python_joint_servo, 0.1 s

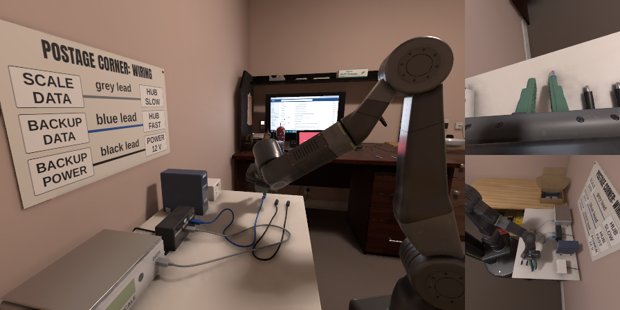R joints 31 20 105 -55 50 125, 360 -385 36, -9 -68 -73, -87 41 -27, 18. Torso joints 180. Camera 551 382 334, -11 -97 -21, -99 12 -2
arm.servo_j([0.535, 0.341, 1.837, -0.954, 0.879, 2.186])
arm.gripper.move(0.018)
torso.move(0.180)

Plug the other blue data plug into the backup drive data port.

arm.servo_j([0.519, 0.386, 1.762, -0.857, 1.004, 2.025])
